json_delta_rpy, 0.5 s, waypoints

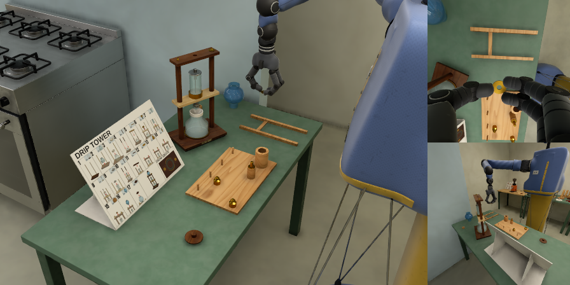R 598 -381 235, -1 0 -100, -100 7 1, 13, tips 0 -20 158, 15 16 161, -15 16 160. Base. Camera 11 1191 1136, 38 -73 -57, -89 -46 0

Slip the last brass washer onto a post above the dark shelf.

{"arm": {"position": {"x": 112.6, "y": 111.5, "z": 122.3}, "rotation": {"roll": 0.1, "pitch": 0.1, "yaw": -0.5}, "grip": 0.00, "thumb": {"thumb_x": 0.0, "thumb_y": 3.1, "thumb_z": -1.2}, "index": {"index_x": 0.0, "index_y": -3.1, "index_z": -1.3}, "middle": {"middle_x": 0.0, "middle_y": -1.4, "middle_z": -1.1}}}
